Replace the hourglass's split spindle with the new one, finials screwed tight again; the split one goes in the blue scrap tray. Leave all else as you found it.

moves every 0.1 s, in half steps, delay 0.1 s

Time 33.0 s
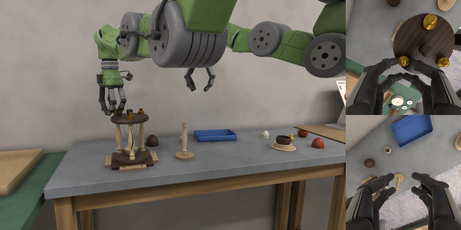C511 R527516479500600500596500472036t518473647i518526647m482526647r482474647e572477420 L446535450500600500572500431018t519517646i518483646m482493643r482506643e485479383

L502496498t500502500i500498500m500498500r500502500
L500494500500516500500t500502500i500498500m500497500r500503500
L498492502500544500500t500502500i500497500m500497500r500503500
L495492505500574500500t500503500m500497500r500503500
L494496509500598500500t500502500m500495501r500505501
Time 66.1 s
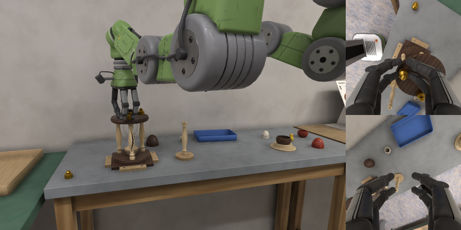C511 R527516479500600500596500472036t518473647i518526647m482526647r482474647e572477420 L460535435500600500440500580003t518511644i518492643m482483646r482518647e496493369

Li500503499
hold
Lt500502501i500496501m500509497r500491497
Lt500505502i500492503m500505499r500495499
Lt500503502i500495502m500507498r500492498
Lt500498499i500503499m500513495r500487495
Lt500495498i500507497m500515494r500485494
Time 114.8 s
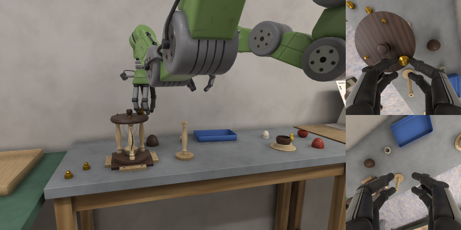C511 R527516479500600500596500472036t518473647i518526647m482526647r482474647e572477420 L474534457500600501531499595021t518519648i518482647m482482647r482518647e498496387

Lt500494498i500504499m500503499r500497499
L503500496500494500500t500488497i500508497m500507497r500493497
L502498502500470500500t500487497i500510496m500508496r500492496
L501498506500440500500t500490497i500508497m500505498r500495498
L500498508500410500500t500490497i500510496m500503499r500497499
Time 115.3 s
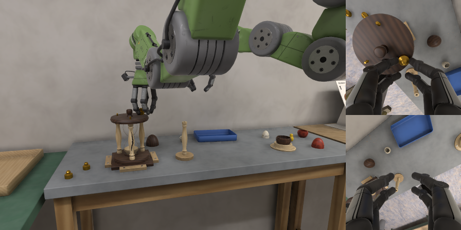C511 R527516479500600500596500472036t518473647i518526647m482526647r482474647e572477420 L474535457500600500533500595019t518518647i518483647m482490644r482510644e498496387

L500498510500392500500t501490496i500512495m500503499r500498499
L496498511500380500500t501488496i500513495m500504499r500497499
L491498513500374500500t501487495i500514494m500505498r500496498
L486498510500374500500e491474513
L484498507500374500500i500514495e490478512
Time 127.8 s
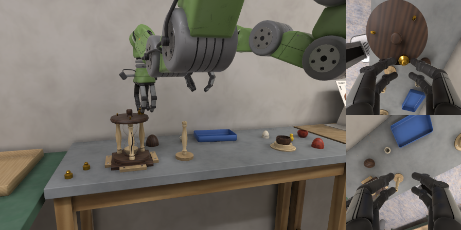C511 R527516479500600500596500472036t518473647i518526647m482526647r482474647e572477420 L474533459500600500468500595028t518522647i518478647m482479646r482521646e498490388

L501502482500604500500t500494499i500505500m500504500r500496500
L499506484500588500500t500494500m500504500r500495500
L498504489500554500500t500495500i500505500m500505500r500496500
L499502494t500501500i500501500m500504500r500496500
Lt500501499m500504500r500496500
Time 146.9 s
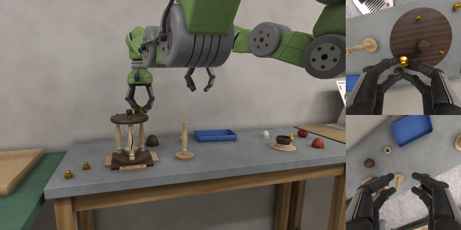C511 R527516479500600500596500472036t518473647i518526647m482526647r482474647e572478420 L469534462500600500400500491018t518517646i518483646m482494643r482507643e496484390

L495498495500464500500t500499500i500500501m500501500r500499500
L499496496t500501500i500499500m500499500r500501500
L501494496t500502500i500499500m500498500r500502500
L505494497500516500500t500502500i500498499m500497500r500503500
L508492500500544500500t500503500m500497500r500503500
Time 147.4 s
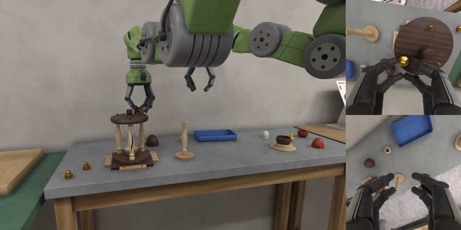C511 R527516479500600500596500472036t518473647i518526647m482526647r482474647e572478420 L468534462500600500405500468022t518519647i518481647m482492643r482508643e495482390

L513494498500574500500t500503500i500497500m500496500r500503500
L515496497502600500500t500502500i500498500m500493501r500507501
L518498493502616500500i500499500m500491502r500509502e506526499
L518498489500622500500m500491503r500509503
L517500485500622500500
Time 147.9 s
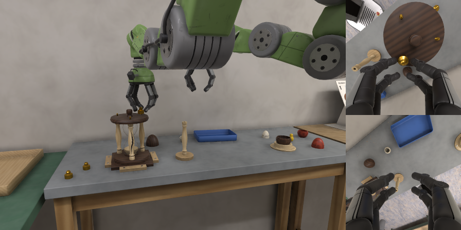C511 R527516479500600500596500472036t518473647i518526647m482526647r482474647e572478420 L472533462500600501411500545027t518522647i518478646m482484644r482516644e496485390

L513498484500624500500m500496501r500504501
L510500481500622500500m500498501r500502501
L506500479500620500500
L502502480500612500500t501495500i500505500m500504500r500496500
L499504482500600500500m500505500r500495500
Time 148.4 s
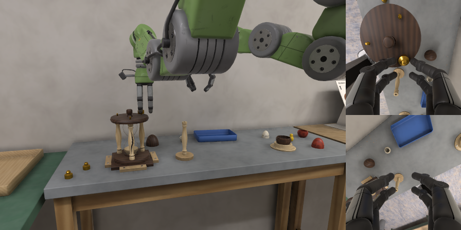C511 R527516479500600500596500472036t518473647i518526647m482526647r482474647e572478420 L474533458500600500499500600027t518522647i518478646m482479647r482522647e498492388

L499506485500572500500t500495500m500505500r500495500
L500502492500534500500t500499500i500505500m500505500r500495500
L501500496i500501500m500502500r500498500
L501500496500500500500t500495498i500506498m500505498r500495498
L502500498500486500500t500491496i500511495m500509496r500491496
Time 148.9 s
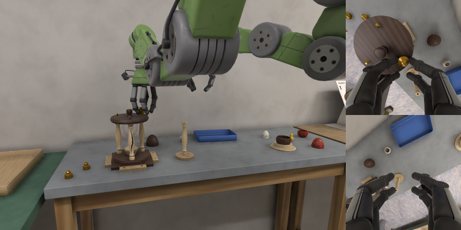C511 R527516479500600500596500472036t518473647i518526647m482526647r482474647e572478420 L474534456500600500539500592021t519519647i518482647m482485646r482515647e498495386

Re497498504 L504500503500458500500t500488496i500515494m500512495r500488495e499500508
L502498509500428500500t500489496
L502498513500402500500
L497498514500386500500
L493498513500378500500
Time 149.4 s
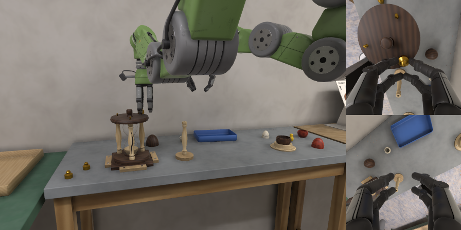C511 R527516479500600500596500472036t518473647i518526647m482526647r482474647e572478420 L474534459500600500484500599018t518517646i518483646m482494643r482507643e498494388

L490498512500376500500
Re497498504 L488498510500376500500e492478511
L484496507500378500500
L483498503500380500500
L484496499502388500500
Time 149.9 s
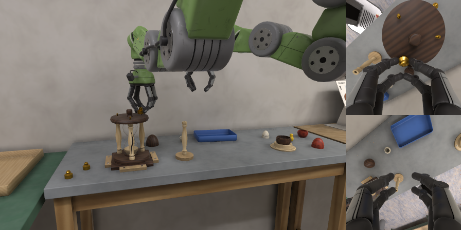C511 R527516479500600500596500472036t518473647i518526647m482526647r482474647e572477420 L471534462501600500405501530018t519517646i518483646m482494643r482507643e496487390

L487496495502400500500
L489498494500418500500
L491498494500436500500
L495496495500460500500
L499492496500482500500
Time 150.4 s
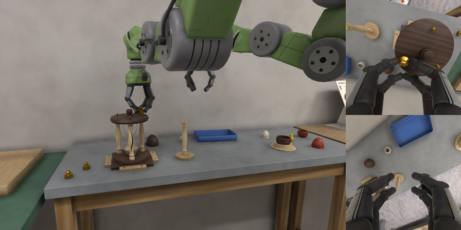C511 R527516479500600500596500472036t518473647i518526647m482526647r482474647e572477420 L468534462500600500410500457018t519517646i518483646m482494643r482507643e495482390

L501486496t500491497i500512496m500501500r500498500
L501484496t500494498i500508497m500497501r500503501
L501484496t500495499i500506499m500496502r500504502
L500486498i499506498
Lm500498501
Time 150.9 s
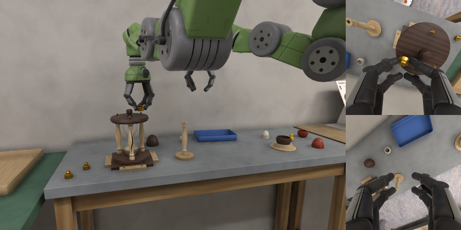C511 R527516479500600500596500472036t518473647i518526647m482526647r482474647e572477420 L468531462500600500412500453019t519517647i518482647m482491644r482509644e495480390

L501496496t500495498i499508497r500501500
hold
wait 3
L499484496
L494472491500498500500
L479472480500496500500
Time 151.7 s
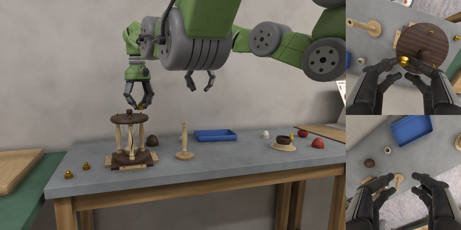C511 R527516479500600500596500472036t518473647i518526647m482526647r482474647e572477420 L468530462500600500412500453019t519518647i518482646m482490645r482511645e495479390

L464484465500492500500
L445492445500488500500
L433496432500484500500
L429498423500482500500
L430500417500482500500t500494498i499508497m500501499r500498499
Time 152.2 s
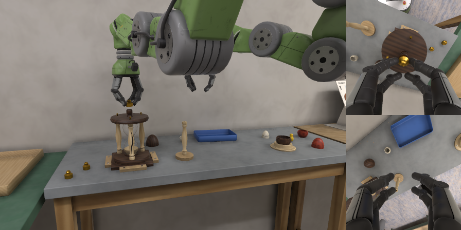C511 R527516479500600500596500472036t518473647i518526647m482526647r482474647e572477420 L457526452500600500416500446019t519518647i518482646m482490645r482511645e490479383

L435500414498482500500t500495499i499507498m500500499r500499500
L439500415498482500500t500494498i499508497m500501499
L445510416498480500500t500493497i499510496m500502499r500498499
L452526420498478500500t500492497i499511496m500503499r500497498
L464552434498476500500t500495498i499507498m500499501r500501500
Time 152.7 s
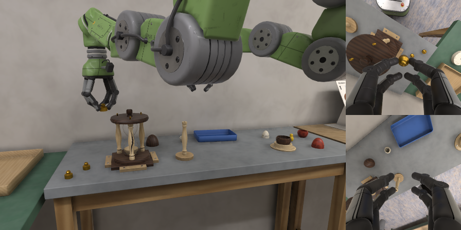C511 R527516479500600500596500472036t518473647i518526647m482526647r482474647e572477420 L440527431500600501426501433019t519517647i518483646m482491644r482509644e485482370

L475572450500476500500i499506498
L485592471500476502500i499507498
L495600485500476502500i499508497m500499500
L499606494500476502500t500494498i499509497m500501499r500498500
L501604496500478500500t500492498i499511497m500503499r500497499
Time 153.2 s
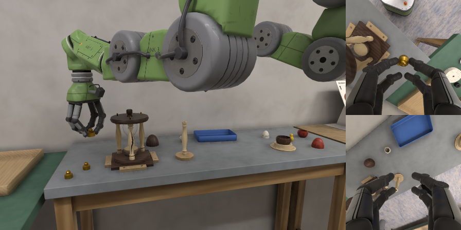C511 R527516479500600500596500472036t518473647i518526647m482526647r482474647e572477420 L433546420501600500442501418019t519518647i518482646m482490644r482510644e485493363

L503596496500480500500t500491497i499512496m500504498r500496498
L502584498500484502500i499513495m500505498r500495498
L502570498502490502500t500490496i499515494m500505498r500495498
L502556498502494502500i499515494
L502544500i499515495
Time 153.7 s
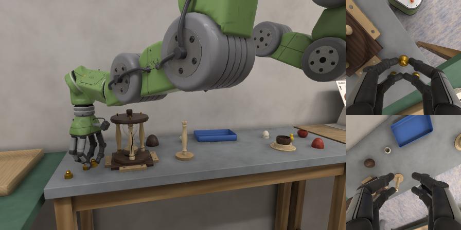C511 R527516479500600500596500472036t518473647i518526647m482526647r482474647e572477420 L433570419501600499456500410018t519517647i518483646m482493643r482507643e485502363

L502532500t500492497i499511496m500503499r500497499
L502518498t500497499i500504499m500501500r500499500
L502504498t500501500i500499500m500499500r500501500
Lt500502500i500499500m500499500r500501500
Lt500502500i500498500m500498500r500502500
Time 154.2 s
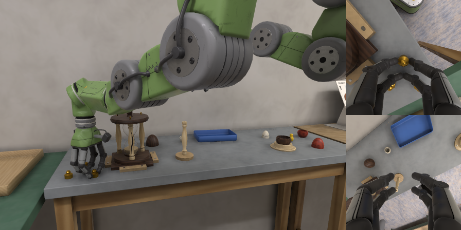C511 R527516479500600500596500472036t518473647i518526647m482526647r482474647e572477420 L433578419500600500457500410020t519518647i518482647m482493643r482507643e485505363

Lt500502500i500498500m500497500r500503500
Lt500506500i500494500m500491501r500509501
Lt500508500i500491500m500487502r500513502
Lt500508500i500491500m500487503r500513503
Lt500506500i500492500m500491502r500509502
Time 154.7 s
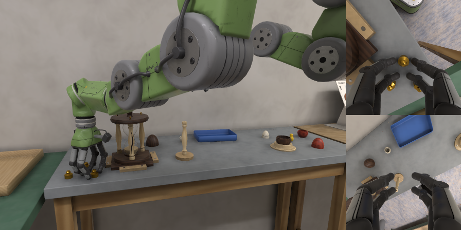C511 R527516479500600500596500472036t518473647i518526647m482526647r482474647e572477420 L433578419500600500457500410034t519525647i518475646m482483645r482517645e485505363

Lt500501500m500494501r500506501
L502500500t500498500m500497501
Lt500497500
hold
Li500504500
Lt500499500
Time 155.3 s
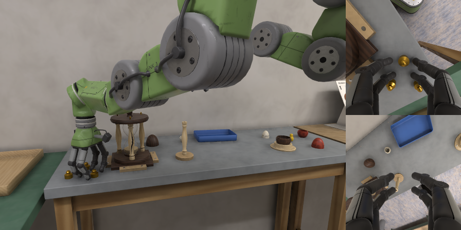C511 R527516479500600500596500472036t518473647i518526647m482526647r482474647e572477420 L433578420500600500457500410040t519526647i518469646m482476646r482525646e485505363

hold
L502492498t500497500m500502500r500497500e497484504
L502476498t500494498i500506498m500507498r500492498e498480502
L502452500500504500500t500501500i500502500m500499500r500501500e500480502
L502430498500508500500t500502500
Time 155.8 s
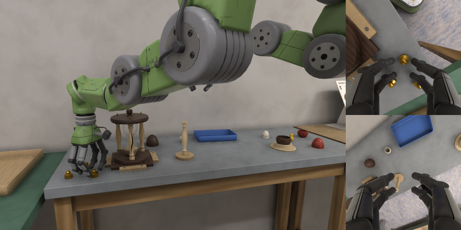C511 R527516479500600500596500472036t518473647i518526647m482526647r482474647e572477420 L433575420500600500457500410030t519522646i518476645m482479646r482521645e485502363

L502410500500514500500
L504398501500522500500i500499501r500502501
L504392503500528500500
L504390503500532500500
L505390507498532498500
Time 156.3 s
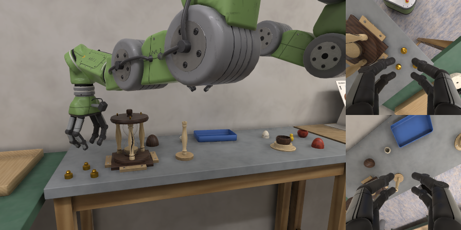C511 R527516479500600500596500472036t518473647i518526647m482526647r482474647e572477420 L433551420499600501442500419034t519525646i518475647m482475646r482525647e486495363

L508392512498534498500
L516402523498536500500
L527418540498538500500
L540440558498538500500
L551464573500536498500
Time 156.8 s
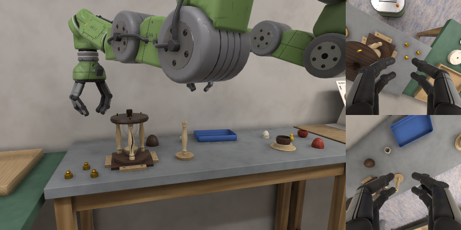C511 R527516479500600500596500472036t518473647i518526647m482526647r482474647e572477420 L437527427500600500419500441034t519525646i518475647m482475646r482525647e485482367

L560484581500534498500
L566494582500534500500
L567498576502532500500
L563498565502528500500
L552496549502520500500
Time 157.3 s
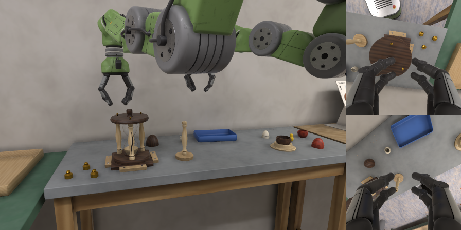C511 R527516479500600500596500472036t518473647i518526647m482526647r482474647e572477420 L453524447500600500405500468034t519525646i518475647m482475646r482525647e489477380

L537498531502514500500
L521500516502508500500
L509498506
hold
hold
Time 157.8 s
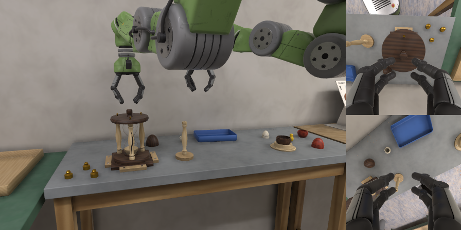C511 R527516479500600500596500472036t518473647i518526647m482526647r482474647e572477420 L460524454500600500403500477034t519525646i518475647m482475646r482525647e492476385

hold
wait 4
L501498494
hold
L501500496
hold
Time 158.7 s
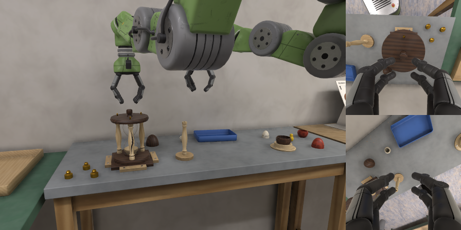C511 R527516479500600500596500472036t518473647i518526647m482526647r482474647e572477420 L460524454500600500403500476034t519525646i518475647m482475646r482525647e492476384

Lt500498500i500503500m500502500r500497500
L501508496t500496499i500507498m500506498r500494498
L501518496t500499500i500502500m500502500r500498500
Re497498504 L501532496t500496499i500507498m500507498r500493498e498526502
Re497496504 L503536496t500491497i500513496m500513496r500486496e498530502
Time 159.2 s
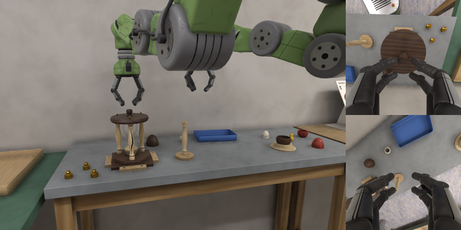C511 R527516479500600500596500472036t518473647i518526647m482526647r482474647e572477420 L460527454500600500403500476028t519522646i518479646m482479646r482521646e492477384

L503532494t500500501i500499501m500498501r500501501
L501520496t500501502i500498502m500498502r500502502
L501512496t500505502i500494503m500499503r500501503
Lm500503501
Lm500504500r500495500
